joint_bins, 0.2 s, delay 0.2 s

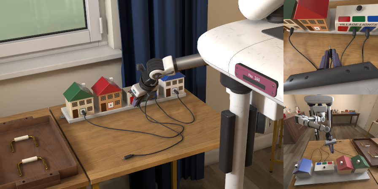R joints 45 101 -97 111 -112 59 61, 820 115 81, 54 15 -83, 26 -97 -1, 11. Torso joints 520. Base. Camera -672 776 878, 82 -38 -42, -44 -90 -4

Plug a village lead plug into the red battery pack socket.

123 124 124 115 124 129 134 0 128 128 128 128
